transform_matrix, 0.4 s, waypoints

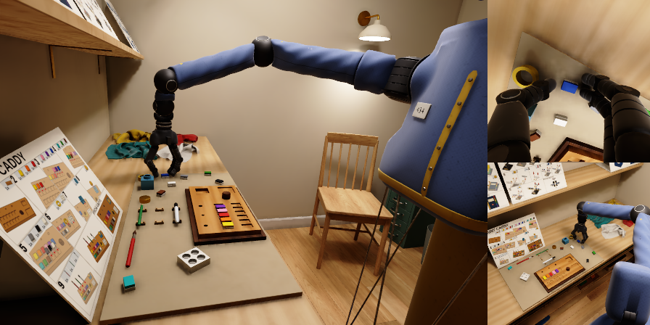R 893 -468 838, 0 0 -100, -85 -53 0, 43, tips 0 -34 177, 15 32 178, -15 32 178. Base. Camera 740 645 1237, -15 -94 -30, -99 13 8
matrix: 0.528 -0.849 0.001 0.893 -0.849 -0.528 0.002 -0.468 -0.001 -0.002 -1.000 0.838; gripper: 0.043; thumb: 0.000 -0.034 0.177; index: 0.015 0.032 0.178; middle: -0.015 0.032 0.178
base: 0.000 0.000 0.000

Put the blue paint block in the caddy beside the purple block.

matrix: 0.528 -0.849 0.004 0.892 -0.849 -0.528 0.002 -0.468 0.001 -0.005 -1.000 0.837; gripper: 0.037; thumb: 0.000 -0.029 0.177; index: 0.015 0.028 0.178; middle: -0.015 0.027 0.178
